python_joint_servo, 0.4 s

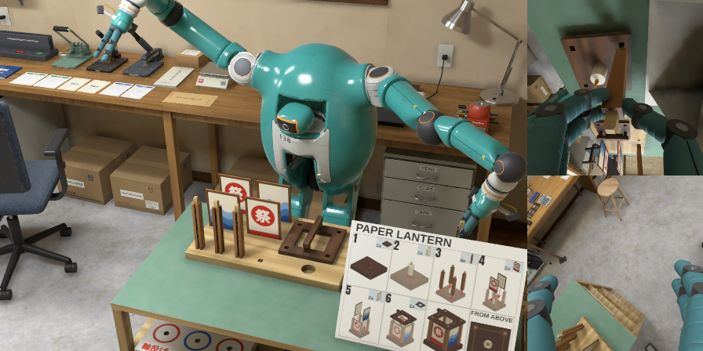R joints 41 120 1 97 -82 87 -25, 405 -522 525, 59 -29 -75, -68 -68 -28, 126, tips 0 -75 146, 12 74 147, -12 74 147. L joints 87 63 -103 2 -45 112 -45, 456 577 218, -10 -36 -93, 99 -11 -7, 13, tips 0 15 144, 12 -15 146, -12 -16 146. Torso joints 482. Base. Camera 1924 715 1221, -78 -37 -51, -41 91 -3
right.servo_j([0.719, 2.097, 0.020, 1.688, -1.435, 1.520, -0.444])
right.gripper.move(0.126)
right.move_thumb(0.000, -0.075, 0.146)
right.move_index(0.012, 0.074, 0.147)
right.move_middle(-0.012, 0.074, 0.147)
left.servo_j([1.525, 1.099, -1.802, 0.040, -0.778, 1.951, -0.784])
left.gripper.move(0.013)
left.move_thumb(0.000, 0.015, 0.144)
left.move_index(0.012, -0.015, 0.146)
left.move_middle(-0.012, -0.016, 0.146)
torso.move(0.482)
base.move(0.000, 0.000, 0.000)

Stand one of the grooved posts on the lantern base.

right.servo_j([0.735, 2.094, 0.015, 1.688, -1.438, 1.528, -0.445])
left.servo_j([1.586, 1.315, -1.782, 0.465, -0.779, 1.792, -0.560])
left.gripper.move(0.000)
left.move_thumb(0.000, -0.006, 0.134)
left.move_index(0.012, 0.005, 0.137)
left.move_middle(-0.012, 0.007, 0.135)
torso.move(0.481)
